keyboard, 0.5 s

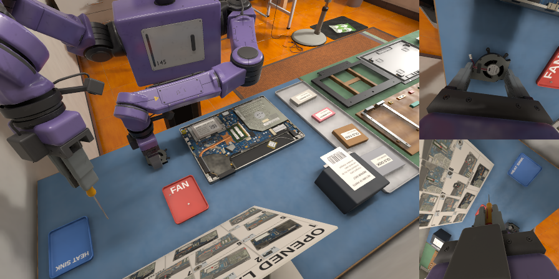R -231 322 178, 9 95 -28, -93 19 32, 16. L -207 573 395, 0 100 0, 46 0 -89, 71. Base. Camera 1390, -3 78 62, 100 4 0

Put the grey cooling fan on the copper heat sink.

R> x16 L> d21 r37 s2 x4
